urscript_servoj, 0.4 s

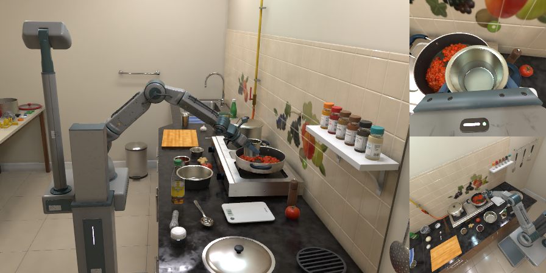R joints 94 40 2 83 43 9 126, 58 -760 247, 10 -77 -63, -98 -17 6, 81. Torso joints 582. Base. Camera -1566 -272 861, 94 -14 -31, -14 -99 3
servoj([1.6348, 0.7034, 0.0378, 1.4441, 0.7533, 0.1577, 2.1950])
rq_move(68)
set_torso([0.582])
set_base([0.000, 0.000, 0.0000])

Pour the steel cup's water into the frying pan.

servoj([1.5091, 0.7812, -0.1609, 1.2615, 0.5729, 0.3900, 2.1579])
rq_move(116)
set_base([0.000, 0.000, -0.0001])
